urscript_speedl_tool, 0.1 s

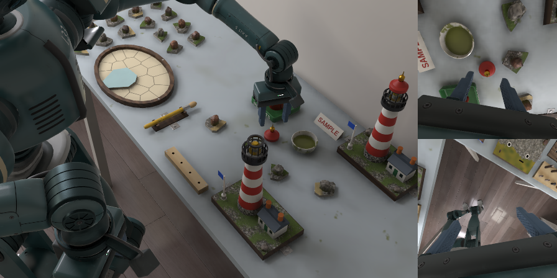R -151 674 345, 0 100 0, -26 0 -97, 110. L 165 975 975, -1 100 0, -97 -1 -23, 54. Base. Camera 1850, 0 73 68, 100 1 0

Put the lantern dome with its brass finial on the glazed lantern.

speedl(in_tool([0.000, 0.000, 0.000, 0.00, 0.00, 0.00]), a=5) # right
rq_move(0) # right
speedl(in_tool([-0.001, 0.001, 0.083, 0.00, 0.00, 0.00]), a=5) # left
rq_move(131) # left
set_base([0.000, 0.000, 0.00])
